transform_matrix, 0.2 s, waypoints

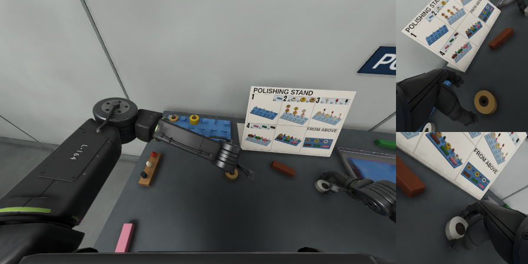R 324 -513 15, 0 0 -100, 89 -45 0, 45, tips 13 9 105, 20 67 105, 5 67 105, -9 36 47, -18 35 43. L 396 -138 78, 1 1 -100, -85 52 0, 68, tips 13 1 104, 20 -79 105, 6 -80 105, -8 -34 55, -18 -32 50. Base. Head 0 48. Camera 131 -3 557, 67 0 -74, 0 -100 0
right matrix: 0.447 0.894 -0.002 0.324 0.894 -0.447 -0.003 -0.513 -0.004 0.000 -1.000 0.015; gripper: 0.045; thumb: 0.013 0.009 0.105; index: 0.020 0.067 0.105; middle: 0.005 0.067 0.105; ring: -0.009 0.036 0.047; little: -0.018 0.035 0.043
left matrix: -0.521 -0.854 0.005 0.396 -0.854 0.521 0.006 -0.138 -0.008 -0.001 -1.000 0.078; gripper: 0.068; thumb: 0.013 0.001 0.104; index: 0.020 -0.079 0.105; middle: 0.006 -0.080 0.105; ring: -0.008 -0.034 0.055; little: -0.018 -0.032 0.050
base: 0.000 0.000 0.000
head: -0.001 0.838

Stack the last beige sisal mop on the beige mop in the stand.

right matrix: 0.441 0.898 -0.001 0.324 0.898 -0.441 0.005 -0.513 0.005 -0.003 -1.000 0.015; gripper: 0.030; thumb: 0.013 0.022 0.103; index: 0.020 0.060 0.105; middle: 0.005 0.058 0.103; ring: -0.008 0.035 0.048
left matrix: -0.522 -0.853 0.003 0.382 -0.853 0.522 0.004 -0.148 -0.005 0.000 -1.000 0.054; middle: 0.006 -0.079 0.105; ring: -0.008 -0.034 0.056; little: -0.017 -0.033 0.049
base: 0.000 0.001 0.000
